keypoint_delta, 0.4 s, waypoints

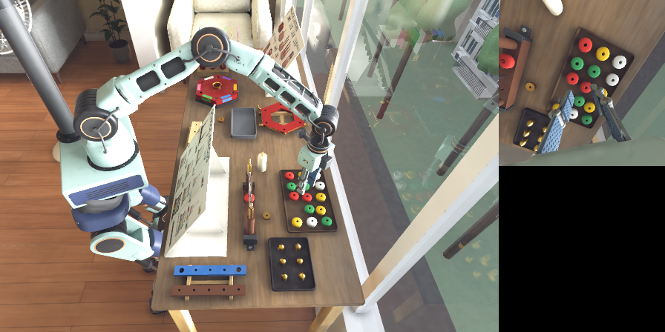R 211 832 645, -2 100 0, 74 2 67, 42. Base. Camera 921, 2 75 66, 100 -2 0

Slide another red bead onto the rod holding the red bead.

R512525501509500500497499499
